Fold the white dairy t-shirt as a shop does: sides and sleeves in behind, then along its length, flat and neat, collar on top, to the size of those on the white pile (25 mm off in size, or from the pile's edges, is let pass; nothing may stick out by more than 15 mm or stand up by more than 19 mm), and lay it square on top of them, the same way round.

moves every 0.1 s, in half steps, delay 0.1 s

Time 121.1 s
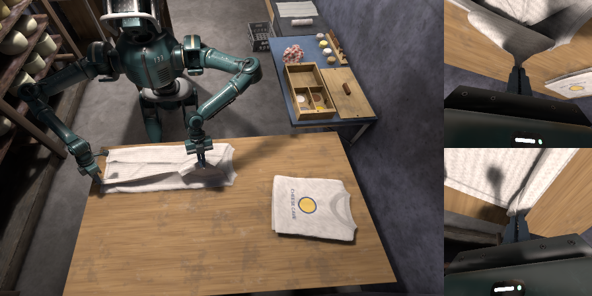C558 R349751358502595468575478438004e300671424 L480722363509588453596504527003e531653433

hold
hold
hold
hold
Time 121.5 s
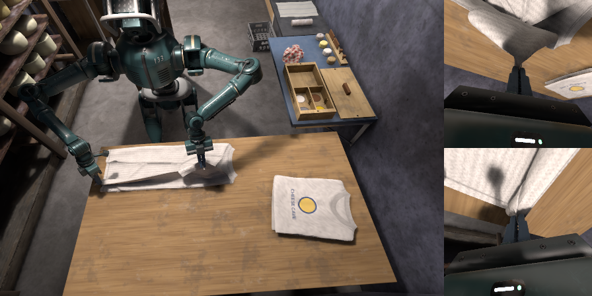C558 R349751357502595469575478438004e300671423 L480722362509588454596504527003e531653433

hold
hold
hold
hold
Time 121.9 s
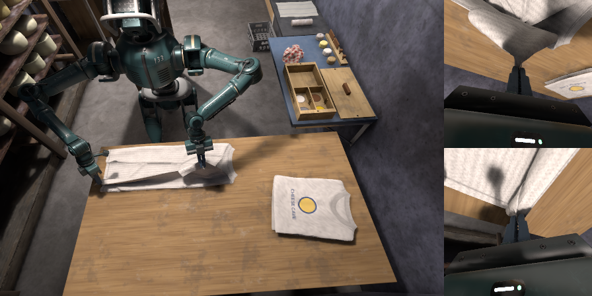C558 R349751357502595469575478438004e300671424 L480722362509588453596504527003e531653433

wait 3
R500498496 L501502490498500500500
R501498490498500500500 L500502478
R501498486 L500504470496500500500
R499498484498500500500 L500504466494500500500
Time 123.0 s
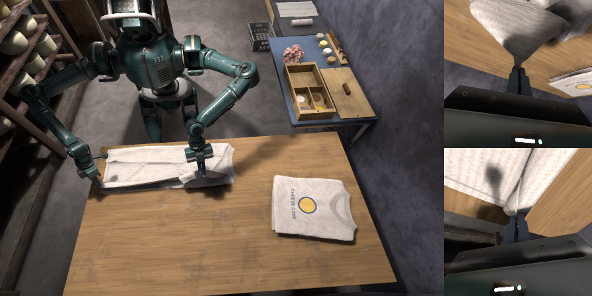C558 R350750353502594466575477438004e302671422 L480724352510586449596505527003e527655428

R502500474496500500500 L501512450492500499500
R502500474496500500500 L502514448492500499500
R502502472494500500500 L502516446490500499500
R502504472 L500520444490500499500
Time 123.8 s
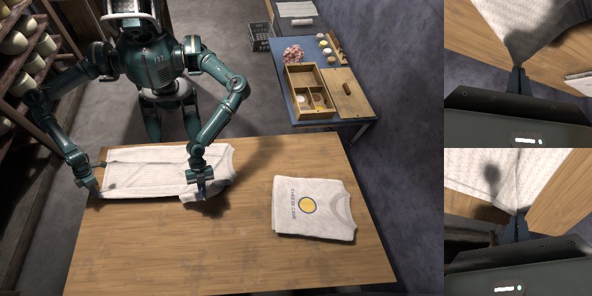C558 R350751341502592460575473440004e307673417 L481732328510578439596508525003e518664419

R500510470496500500500 L500528448490500499500
R500512472494500500500 L501530450490500499500
R502512472 L501530454490500501500
R502512472496500500500 L501532456492500501500
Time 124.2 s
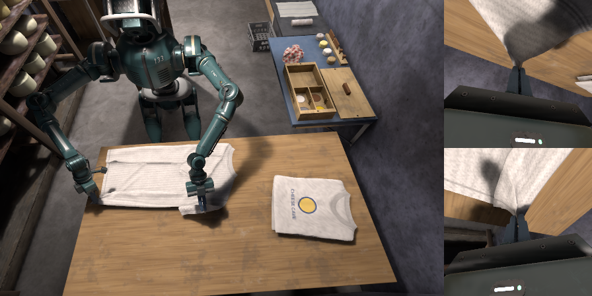C558 R350754334502590457575471441004e310675414 L481738316510574433596509525003e510669414

R500514474496500500500 L501532458492500499500
R502514476496500500500 L501530462492500499500
R502514478496500500500 L500528466492500499500
R501514480496500500500 L500526468494500500500
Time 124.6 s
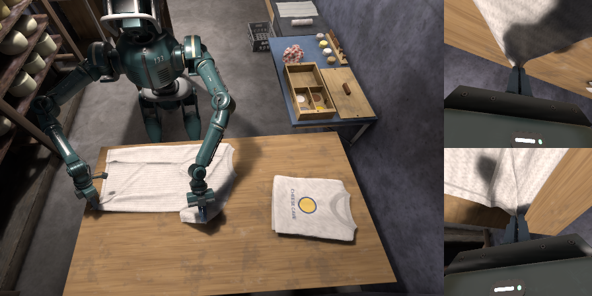C558 R350757328502589455575469442004e314678411 L481745307510570429596511524003e502677410

R499512482496500500500 L500524470494500500500
R501510484 L500522474494500500500
R501510486498500500500e515502491 L500520478494500500500
R499508488 L501518482
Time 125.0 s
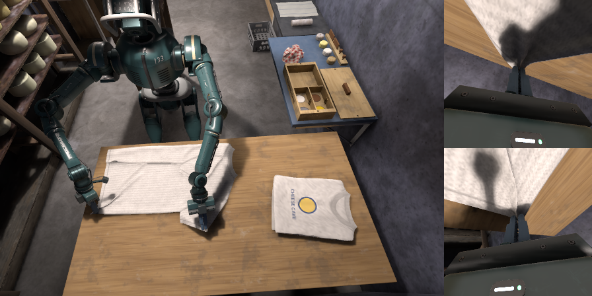C558 R350759324502588453575468443004e317680410 L481750301510566426596512524003e493685409

R501504492498500500500 L501510490
R500502498
L500500500
hold
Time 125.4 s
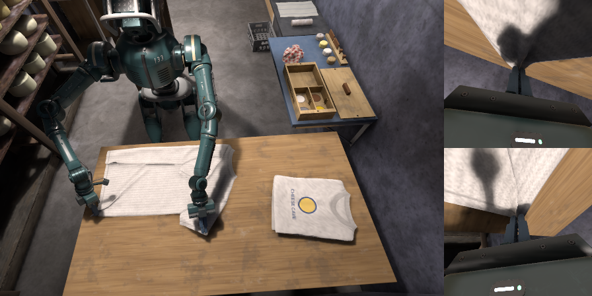C558 R351761323502588452575467443004e319680409 L481753298510565425597512523003e488688408

hold
hold
hold
R500500498
hold
R500500500
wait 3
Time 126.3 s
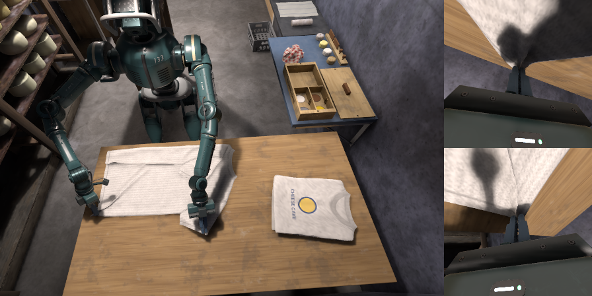C558 R350761322502588452575467443004e319680409 L481753298510565425597512523003e488688408

hold
R500496502498500500500 L500494506498500500500
R500492506 L499488516496500502500
R499488510496500500500 L500484524
R499488512494500500500 L500482526496500500500
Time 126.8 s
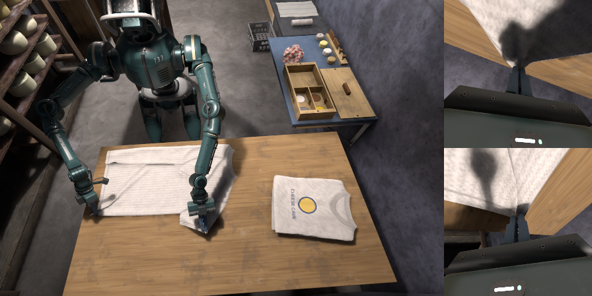C558 R350759323502587451575466443004e318680409 L481751301510564424596513523003e492686409

R499488514494500500500 L498478530496500500500
R499486516494500500500 L498474536496500500500
R499484518494500500500 L499468542494500500500
R499484518494500500500 L499466546494500502500
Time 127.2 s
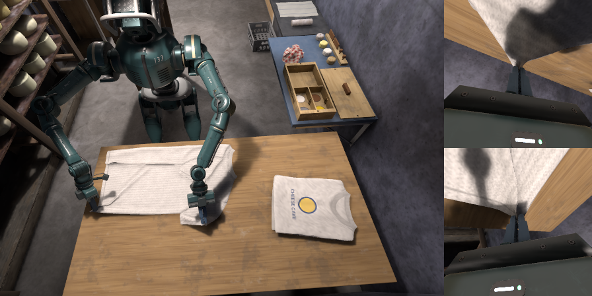C558 R350756327502585447575464445004e313678412 L481746308511561422596513523003e503680411

R499484520492500499500 L499462550494500502500
R499482520492500499500 L496456554492500499500
R498482522492500499500 L496454560492500499500
R498482522492500499500 L498454560494500500500e544472529
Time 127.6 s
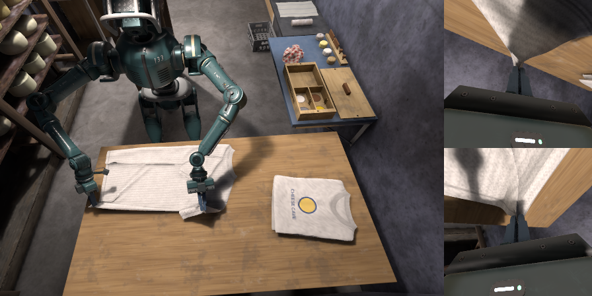C558 R350752331502581442575460447004e308676416 L481737320511557418596514522003e515674417

R498484522492500499500 L498454560494502500500e540470533
R499486520492500501500 L498454558494502500500
R499486520492500501500 L498456556494500500500
R499486520490500499500 L498458552492500499500
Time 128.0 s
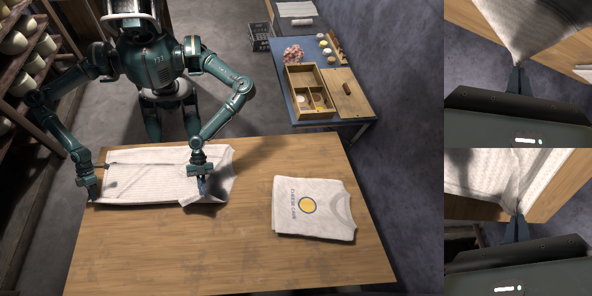C558 R350749336502578437575457450004e303676420 L480726333510552415597515521003e525668424

R499490518492500499500 L497466546494500500500
R499494516492500499500 L497474538494500500500
R501494514494500500500 L500480532494500500500
R499496514494500500500 L498484530494500502500e513488515
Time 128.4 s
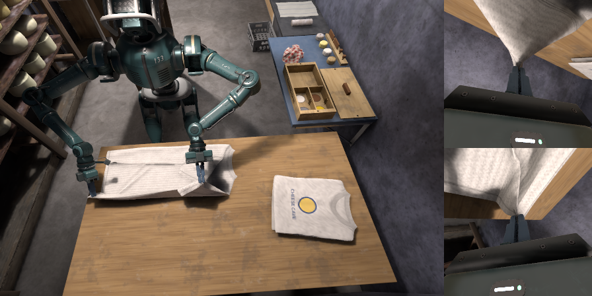C558 R350747340503573432575454453004e300677424 L480720342511548413597516520003e531666430

R499496512494500500500 L494488526496500502500e498460502
R499498510494500500500 L497490520496500500500e481430491
R499498508496500500500 L499494514e469420486
R500498506496500500500 L501496510e467428488
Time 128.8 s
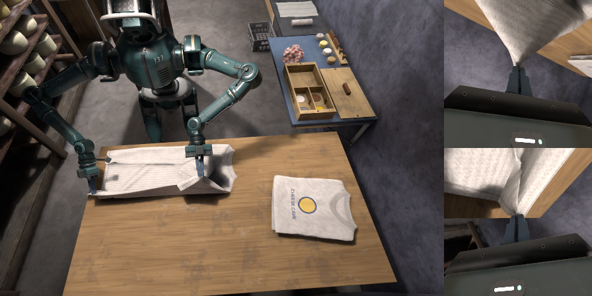C558 R350746342503570429575452455004e298677427 L479717347510545411597517520003e530658431

L504498504e476456492
hold
hold
hold
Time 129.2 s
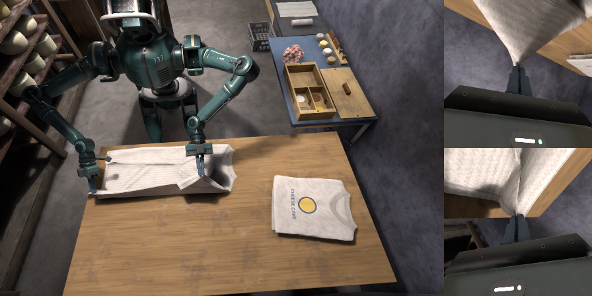C558 R350746343503569428575451455004e297678428 L480716348511545411596517520003e526648429

hold
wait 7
R500500504 L499500508502500500500
R499502508 L499500516506500500500e509506509
R499502510 L500502524508500501500e515508513
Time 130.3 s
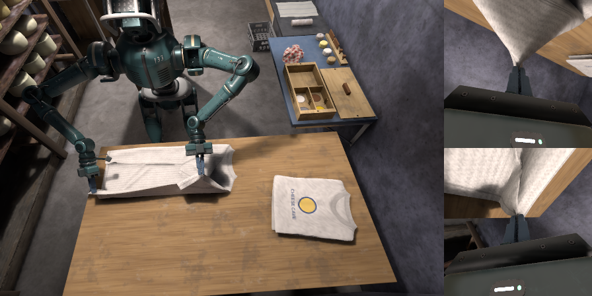C558 R350746343503570428575451455004e297678428 L479716349511546412597517520003e526648429

R499502510 L500502526510500501500e515506515
R499502512 L500502528510500499500e517510515
R499504514 L498504532512500499500e521514517
R499504516 L500506536514500501500e519518517
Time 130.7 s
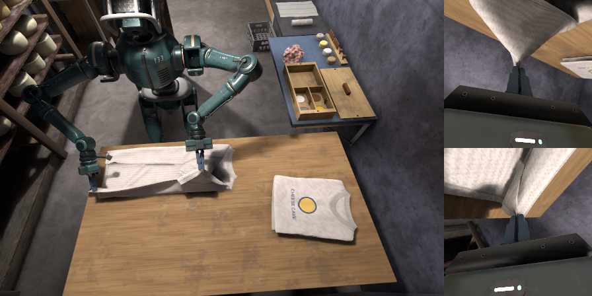C558 R349746346503569428575451455004e296678429 L479717355511553416597515522003e529650433

R499506518 L499508540514500501500e521518519
R499506516 L499512540514500501500e519520517
R499508516 L499516540516500501500e517520515
R501510516 L499520540516500501500e513514513
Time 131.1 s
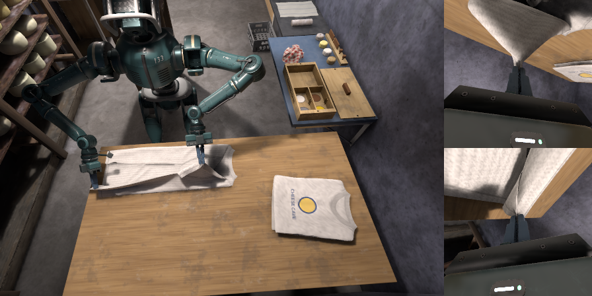C558 R349747349503569428575451455004e295678431 L479719364511562422596513523003e534654437

R499510516 L499524540516500501500e511516511
R499510516 L497526538516500501500e513522511
R499510514 L498524536514500501500
R499510512 L500524534514500499500
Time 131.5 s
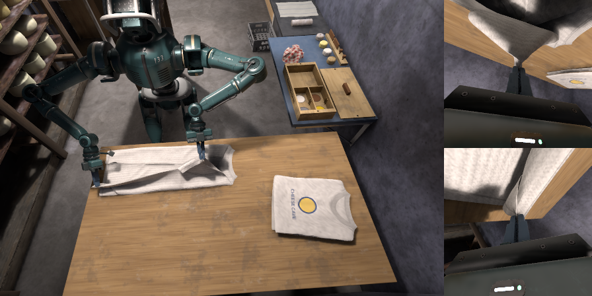C558 R349750353503569428575451456004e294679432 L479724373510571430596511525003e537658439

R499508510 L500524530512500499500
R499508510 L498524526512500501500
R499508510 L498524522510500501500
R499506508 L501520518508500501500
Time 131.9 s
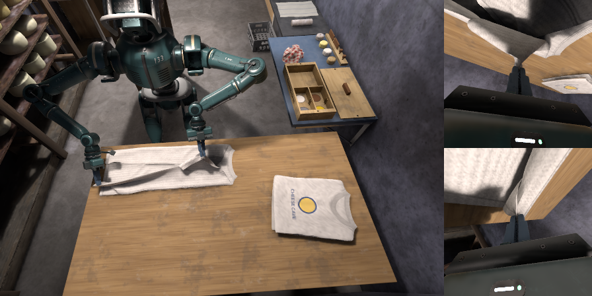C558 R349751355503569428575451455004e294680433 L478729379510577436596509525003e537659440

R500504504 L501516516508500501500
R500502502 L499510508
hold
hold
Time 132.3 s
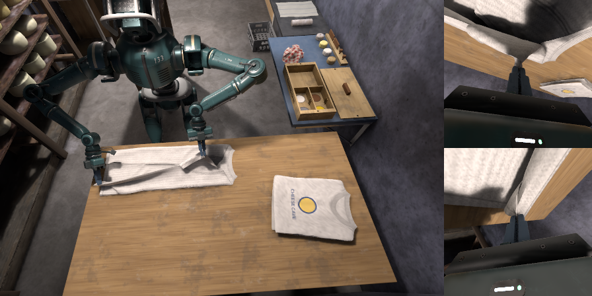C558 R349752356503569428575451455004e293680434 L478733381510579440596508526003e537660440

L500498500
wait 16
R500498498 L501492490
R500494494502500500500 L501484480498500500500
R501492490 L500480474
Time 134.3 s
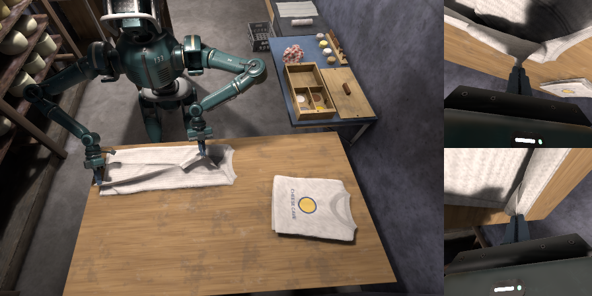C558 R349752356503570428575451455004e293680434 L478732381510579440596508526003e537659440

R501490490502500500500 L500478472498500500500
R501490488504500500500 L500476466496500500500
R501490486e507484486 L501474460496500500500
R501490484504500500500e507484486 L503478454496500500500
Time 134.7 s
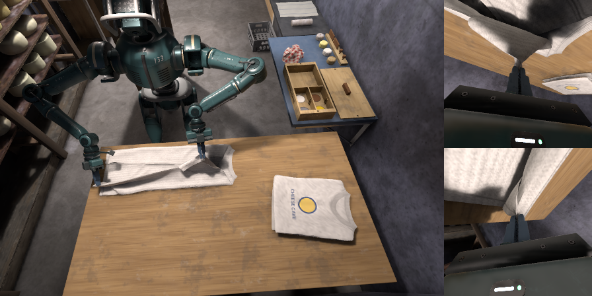C558 R349750354503571430575452454004e294679433 L478727374510578438596508526003e536657439

R499490482504500500500 L503480450496500500500
R502494478504500500500 L502482448496500500500
R502494476504500500500 L502484442494500500500
R502494474504500500500 L502490438494500500500e481492479
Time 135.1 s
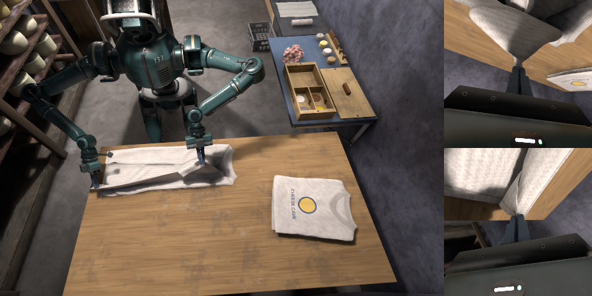C558 R349748349502573432575454453004e296677430 L479722363510576436596509526003e534655436

R502496472504500500500 L500492436e480494477
R500496470506500500500 L501492432496500500500e478500474
R500498468506500500500 L503498428494500500500e474502472
R502504468504500500500 L503510426494500500500
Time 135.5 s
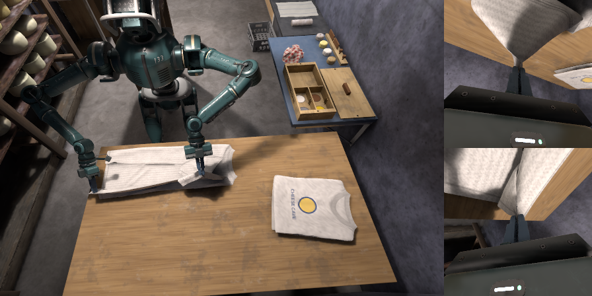C558 R350747343502576435575455451004e299675426 L479720349510574434596509525003e529655430

R502510468504500500500 L503524426494500500500
R500516468504500500500 L501540424494500502500
R502520468504500500500 L501552424494500502500
R502522470506500500500 L503556426494500500500
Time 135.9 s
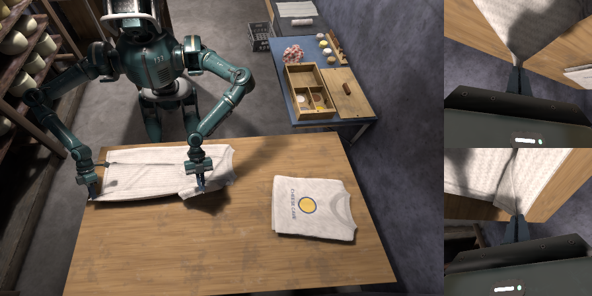C558 R350749336502578437575457450004e303676421 L480725333510571431596510525003e521659422

R500522474 L503554432494502500500
R502520476504500498500 L502550438
R502518478504500498500 L502546442496500500500
R502514478504500500500 L502542446496500500500
